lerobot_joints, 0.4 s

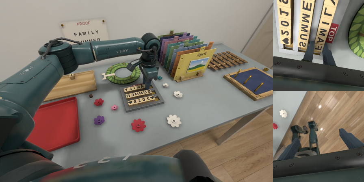R joints -5 131 38 111 -41 96 -139, 318 -269 1134, 0 0 -100, 0 -100 0, 110. L joints 81 29 -85 81 -98 91 0, 527 141 830, -1 2 -100, 79 61 0, 23. Torso joints 306. Base. Head 21 46. Camera 105 29 1236, 65 25 -71, 36 -93 0
{"right_j1.pos": -5.4, "right_j2.pos": 131.5, "right_j3.pos": 37.7, "right_j4.pos": 111.5, "right_j5.pos": -40.7, "right_j6.pos": 96.5, "right_j7.pos": -139.1, "right_grip.pos": 100, "left_j1.pos": 81.4, "left_j2.pos": 29.0, "left_j3.pos": -84.8, "left_j4.pos": 81.3, "left_j5.pos": -97.8, "left_j6.pos": 90.8, "left_j7.pos": -0.4, "left_grip.pos": 21, "t1.pos": 306.4, "forward.pos": 0.0, "left.pos": 0.0, "turn_left.pos": 0.0, "pan.pos": 21.1, "tilt.pos": 45.6}

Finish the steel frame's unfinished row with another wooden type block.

{"right_j1.pos": -5.4, "right_j2.pos": 131.5, "right_j3.pos": 37.7, "right_j4.pos": 111.5, "right_j5.pos": -40.7, "right_j6.pos": 96.5, "right_j7.pos": -139.1, "right_grip.pos": 100, "left_j1.pos": 81.4, "left_j2.pos": 29.0, "left_j3.pos": -84.8, "left_j4.pos": 81.3, "left_j5.pos": -97.8, "left_j6.pos": 90.8, "left_j7.pos": -0.4, "left_grip.pos": 35, "t1.pos": 306.4, "forward.pos": 0.2, "left.pos": 0.1, "turn_left.pos": 0.0, "pan.pos": 20.9, "tilt.pos": 45.6}
